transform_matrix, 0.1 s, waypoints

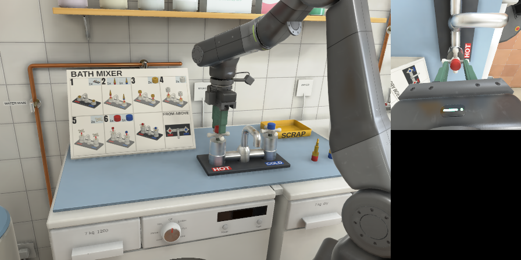R 533 -181 142, 0 0 -100, -84 54 0, 36. Base. Camera 71 589 471, 54 -76 -36, -81 -59 3
matrix: -0.542 -0.841 0.000 0.533 -0.841 0.542 0.002 -0.181 -0.002 0.001 -1.000 0.142; gripper: 0.036
base: 0.000 0.000 0.000

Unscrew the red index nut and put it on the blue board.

matrix: -0.864 -0.503 0.000 0.533 -0.503 0.864 0.002 -0.182 -0.002 0.002 -1.000 0.141
